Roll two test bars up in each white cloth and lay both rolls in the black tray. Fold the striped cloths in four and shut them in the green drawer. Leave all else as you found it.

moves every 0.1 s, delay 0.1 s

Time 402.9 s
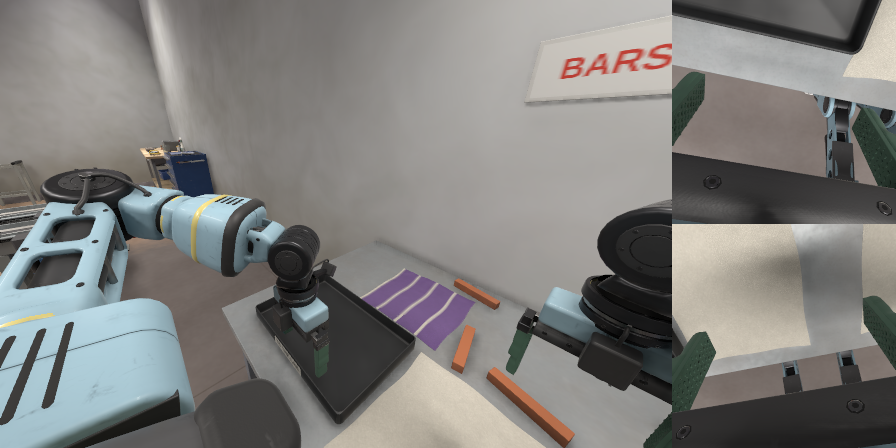C525 R567577299500600500569500427110e593553234 L478601333501600500569499427110e402529331 E546525

E361590
E376580
E404562
E439539
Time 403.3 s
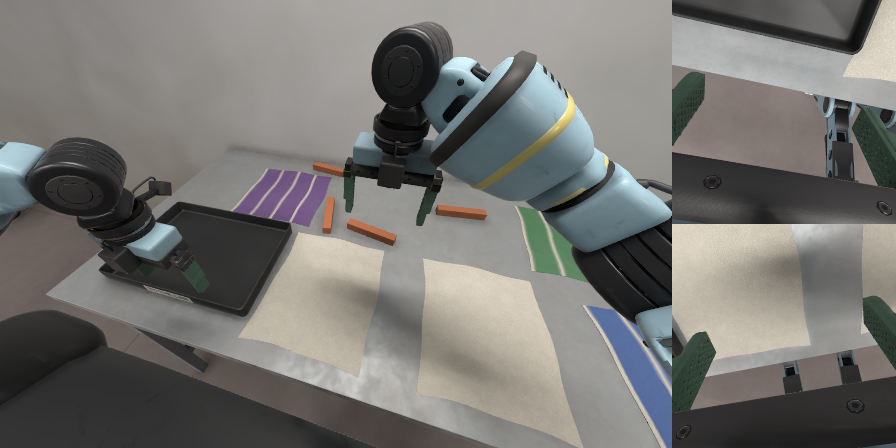C547 R515569327500600500598500479110e574545288 L423593305501600500598499479110e361521261 E512547

hold
hold
hold
hold
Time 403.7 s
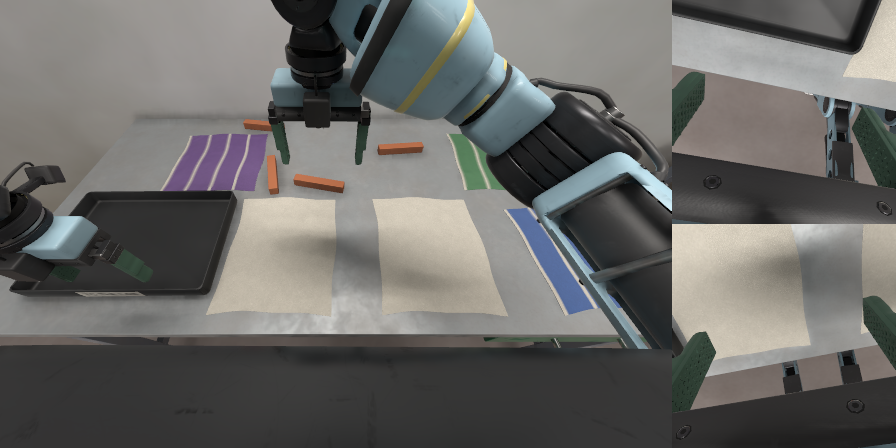C555 R494566330500600500600500499110e560543304 L409591289501600500600499500110e358518233 E500555

hold
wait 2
B505496507
B515490522
B527482540
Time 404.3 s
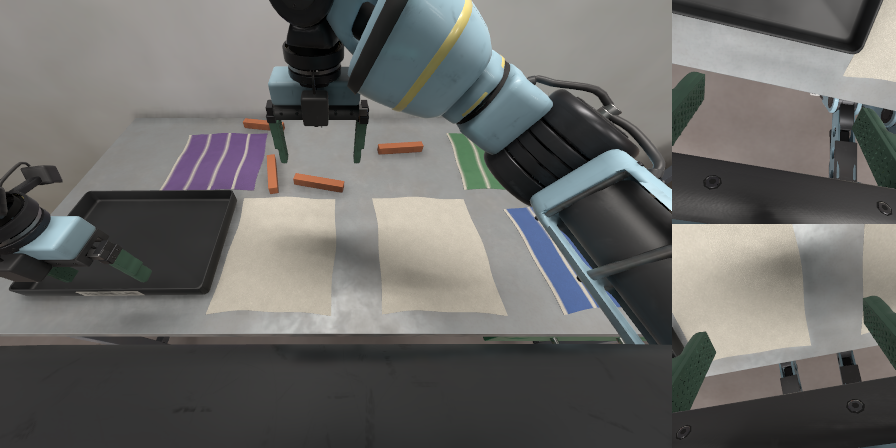C555 R494566330500600501600500500110e561543304 L409591289501600500600499500110e358518234 E500555

B537476554
B543473561
B544473563
B540475559
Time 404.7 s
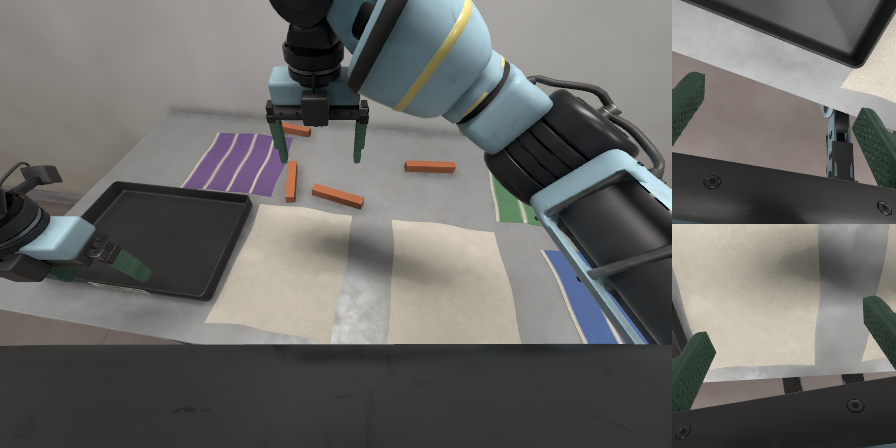C555 R494566330500600500600500500110e560543300 L409591289501600500600499500110e357518234 E500555

B533479549
B523485533
B510493516
hold
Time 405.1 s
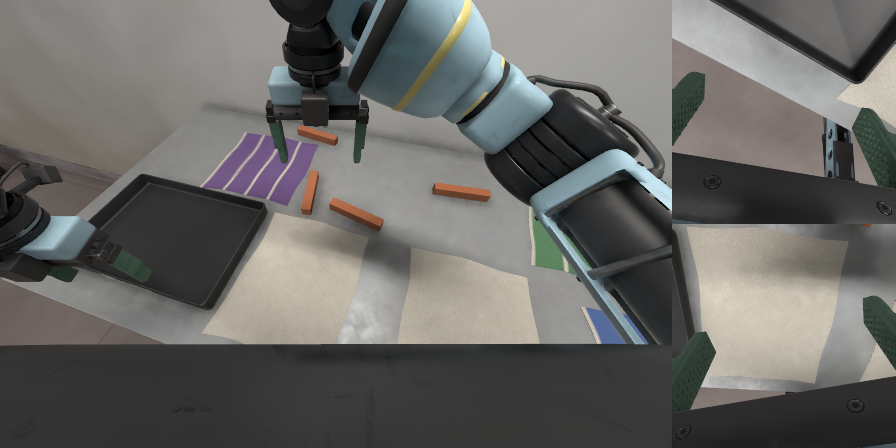C555 R494566330500600500600500500110e559543302 L409591288501600500600499500110e357518232 E500555

hold
hold
hold
hold
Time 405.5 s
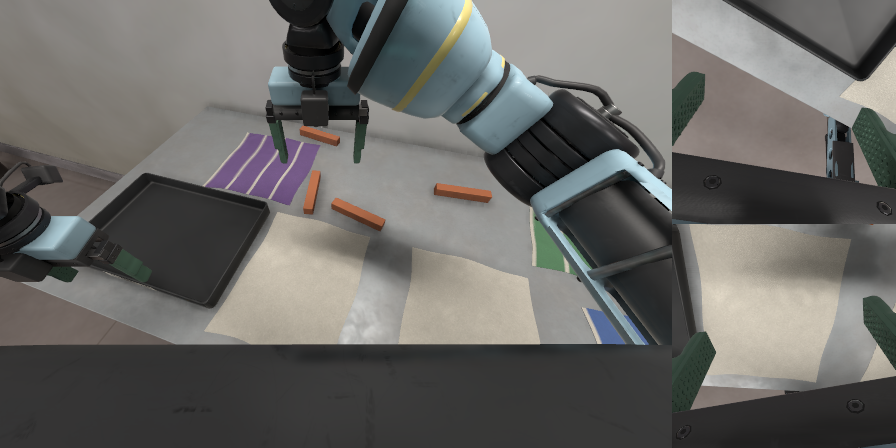C555 R494566330500600500600500500110e560543304 L409591289501600500600499500110e358518233 E500555

hold
hold
R504502501500498500500
R509505504500496500496e512497500
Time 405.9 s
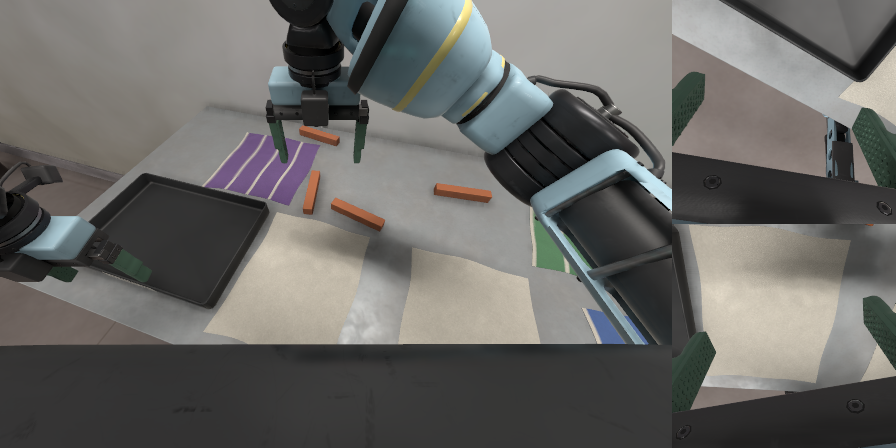C555 R494566330500600500600500500110e560543304 L409591289501600500600499500110e358518233 E500555

R517508507500494500500e521492500
R524510509500491500496e529489499
R531514511500488500500e536487497
R535516513500486500496e537486495
